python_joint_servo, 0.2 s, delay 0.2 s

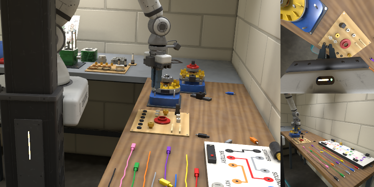R joints 75 23 129 -1 27 -21, 160 -384 110, -1 0 -100, -81 -59 0, 11. Torso joints 548. Base. Camera -1195 -299 473, 96 -2 -28, -1 -100 4
arm.servo_j([1.313, 0.409, 2.255, -0.011, 0.480, -0.362])
arm.gripper.move(0.011)
torso.move(0.548)
base.move(0.000, 0.000, 0.000)

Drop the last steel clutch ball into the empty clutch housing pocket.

arm.servo_j([1.126, 0.466, 2.040, 0.002, 0.636, -0.187])
arm.gripper.move(0.009)
